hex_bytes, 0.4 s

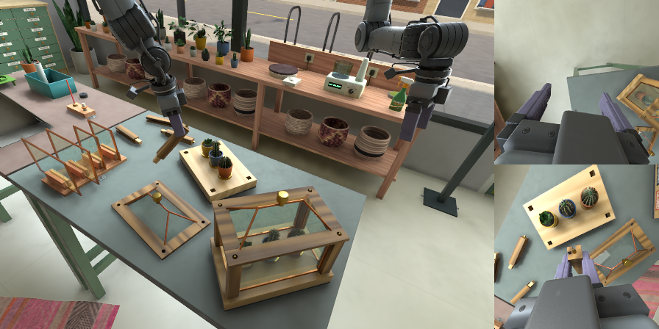R -172 411 679, 19 98 6, 29 0 -96, 23. L 457 310 589, 11 99 -12, -74 0 -67, 94. Base. Camera 607, 5 61 79, 100 -8 0

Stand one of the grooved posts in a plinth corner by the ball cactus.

932A36859867B746DAFFF800800800800800800000800800800
